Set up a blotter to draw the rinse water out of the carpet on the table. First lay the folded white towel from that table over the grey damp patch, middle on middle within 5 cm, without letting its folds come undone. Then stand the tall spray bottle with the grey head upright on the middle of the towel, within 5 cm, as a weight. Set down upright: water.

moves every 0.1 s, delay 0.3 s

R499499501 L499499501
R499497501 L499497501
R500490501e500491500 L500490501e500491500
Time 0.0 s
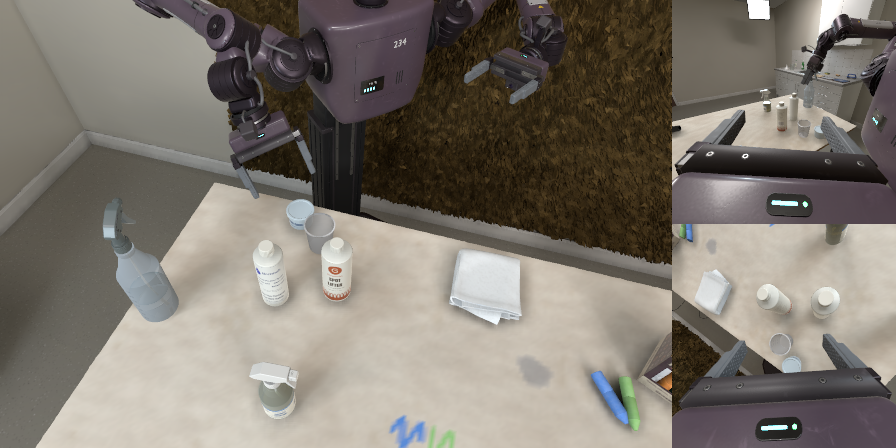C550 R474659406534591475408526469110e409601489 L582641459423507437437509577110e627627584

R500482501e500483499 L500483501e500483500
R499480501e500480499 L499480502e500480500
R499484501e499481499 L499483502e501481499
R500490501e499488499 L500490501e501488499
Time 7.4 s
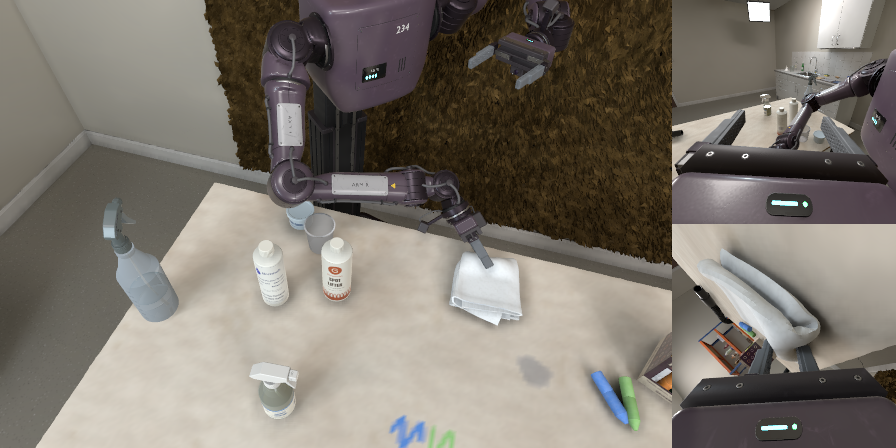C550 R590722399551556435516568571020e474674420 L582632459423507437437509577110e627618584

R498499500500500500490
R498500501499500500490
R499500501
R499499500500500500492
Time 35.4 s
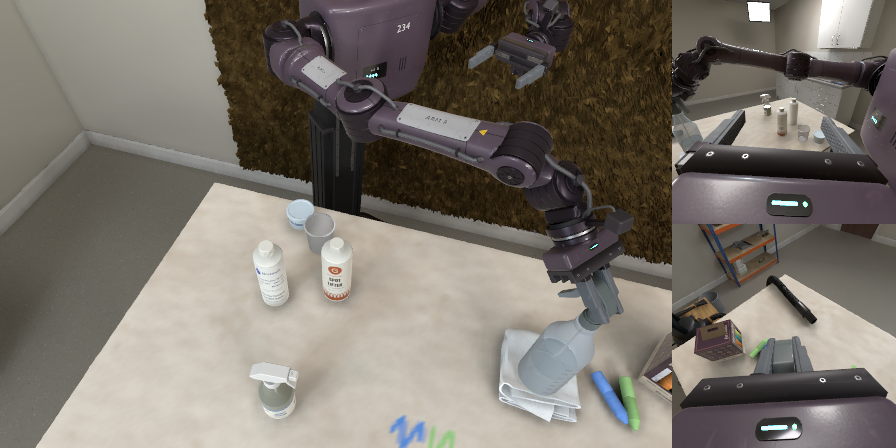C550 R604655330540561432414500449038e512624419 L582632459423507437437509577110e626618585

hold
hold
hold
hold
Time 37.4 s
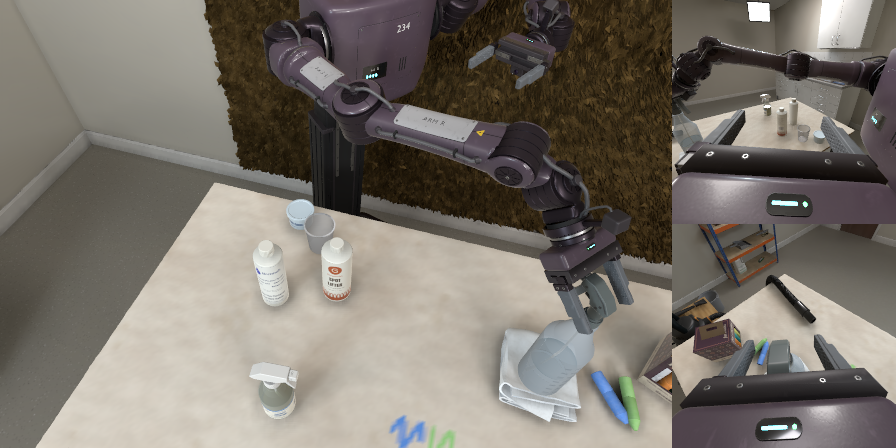C550 R602654331540561432414500449085e510624418 L583632459423507437437509577110e626618585

R482476527
R480472531501500500512
R480471531e487497495
R481472531500500500504
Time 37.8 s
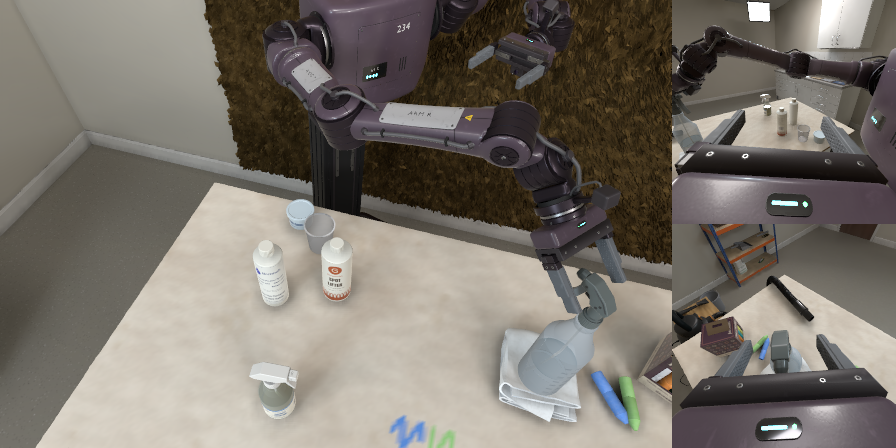C550 R596645341540561432414500449103e500624413 L582632459423507437437509577110e626618585

R482475528
R484478523
R489485516
R493491510e499491501
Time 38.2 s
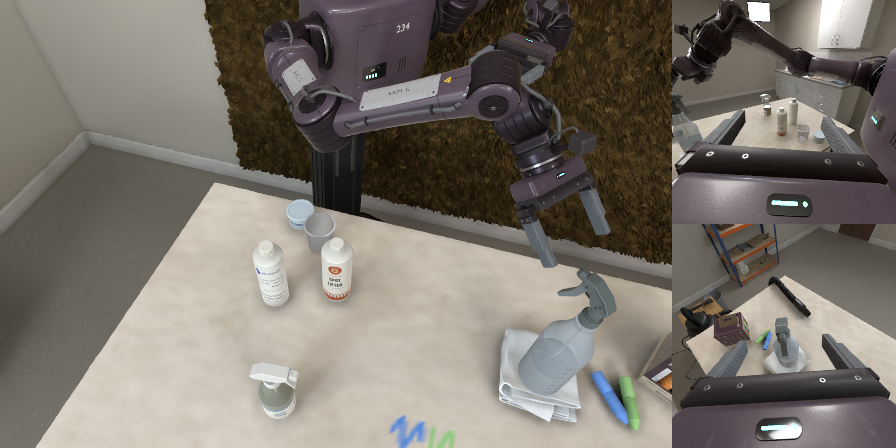C550 R589635353541561432414500449108e493622411 L582632460423507437437509577110e626618585

R496496505
R497498502
R498499501
hold
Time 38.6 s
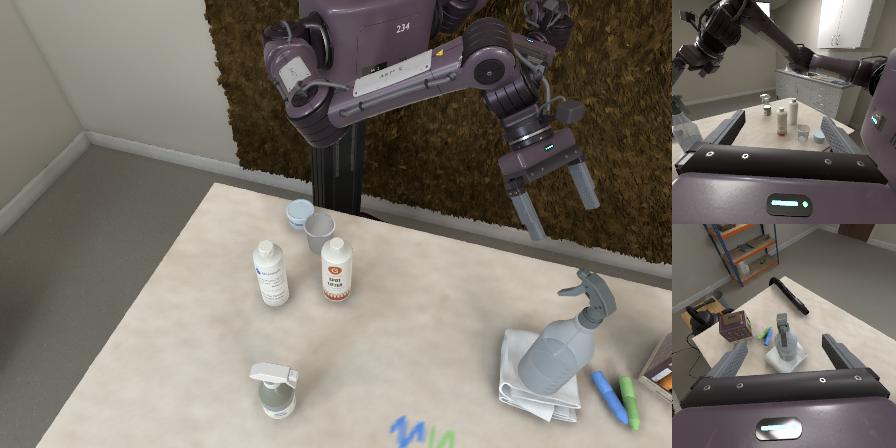C550 R586631357540561432414500449108e491619411 L583632459423507437437509577110e627618584

hold
hold
hold
R499499500
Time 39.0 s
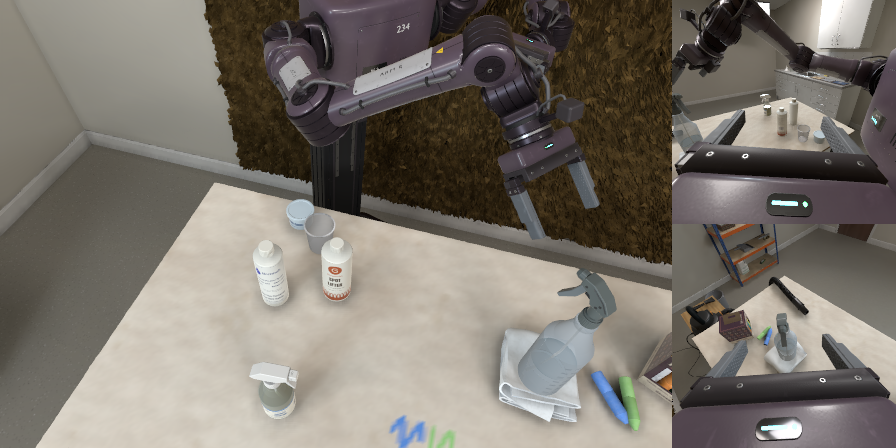C550 R586630357540561432414500449108e492619411 L582632459423507437437509577110e627618584

hold
hold
hold
hold
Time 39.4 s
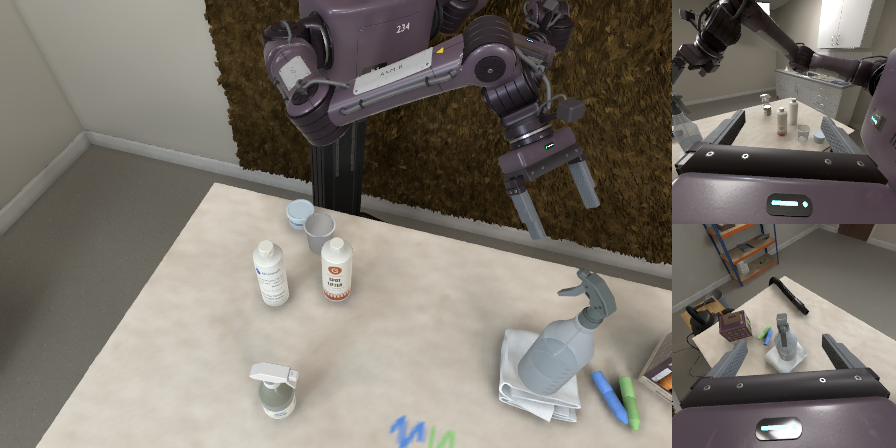C550 R587630357540561432414500449108e492619411 L582632459423507437437509577110e626618584

hold
hold
hold
hold
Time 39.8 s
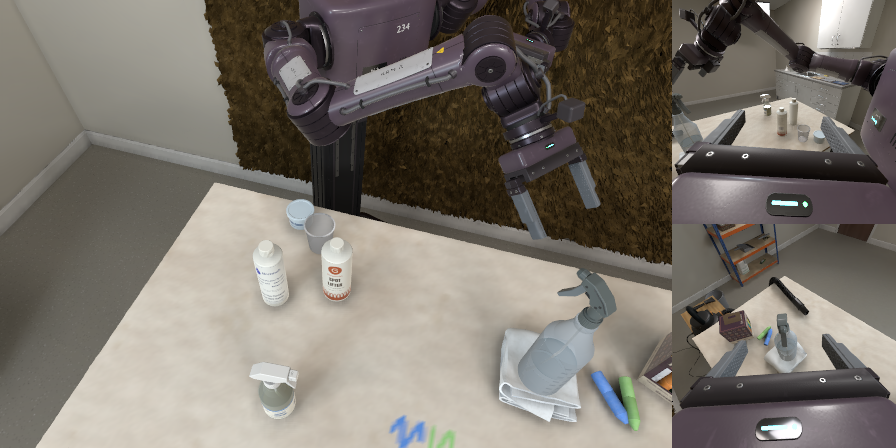C550 R587630357540561432414500449108e492619411 L582632459423507437437509577110e626618584

hold
hold
hold
hold
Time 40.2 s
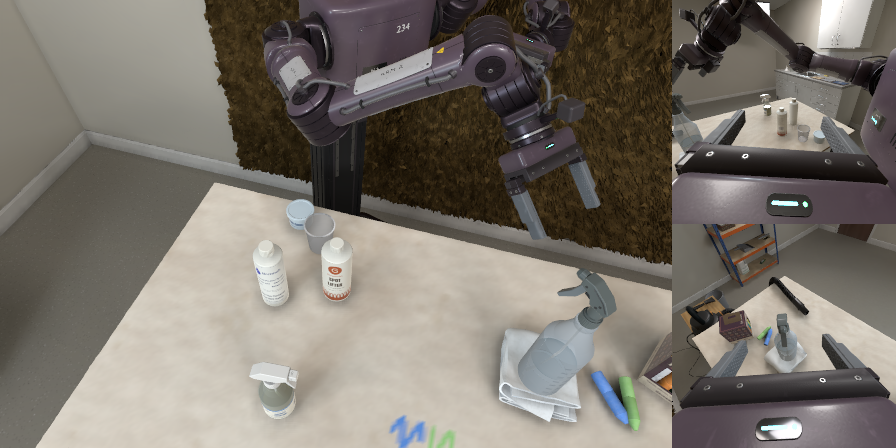C550 R587630357540561432414500449108e492619411 L582632459423507437437509577110e626618584

hold
hold
hold
hold
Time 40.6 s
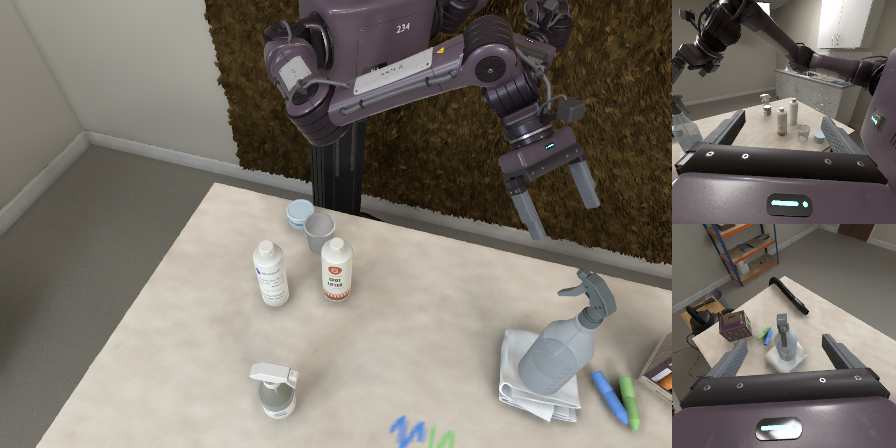C550 R587630357540561432414500449108e492619411 L582632459423507437437509577110e626618584

hold
hold
hold
hold
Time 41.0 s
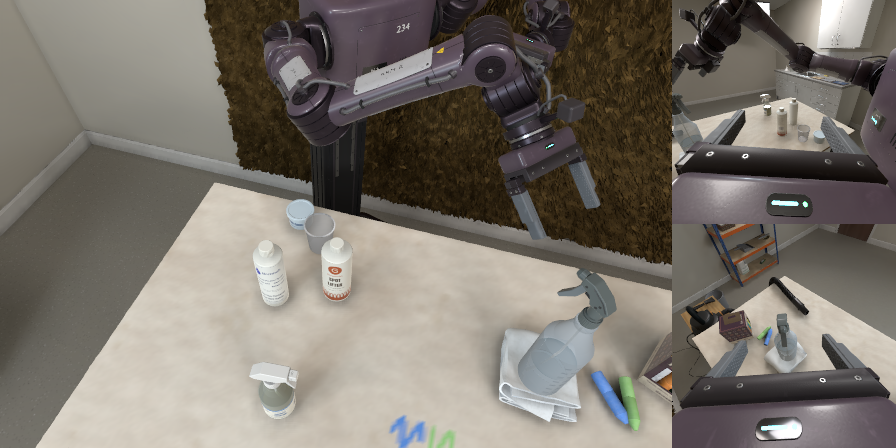C550 R587630357540561432414500449108e492619411 L582632459423507437437509577110e626618584

done
